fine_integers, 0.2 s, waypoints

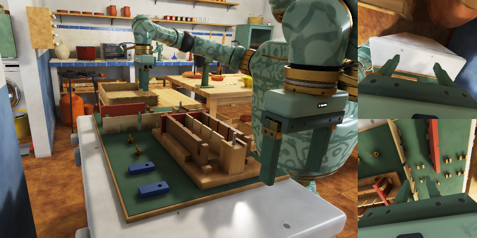R 566 -256 170, 0 0 -100, 9 -100 0, 40. L 468 393 166, -1 0 -100, 100 9 -1, 88. Base. Camera 741 632 347, -32 -89 -32, -94 33 4
56628,-25568,16958,-31348,-1407,-30,4035,46793,39298,16631,-21108,-23185,55,8800,0,0,0

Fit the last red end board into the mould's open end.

58448,-30533,15185,-31429,-1384,43,4035,46824,39345,16542,-21002,-23286,76,8800,20,41,1
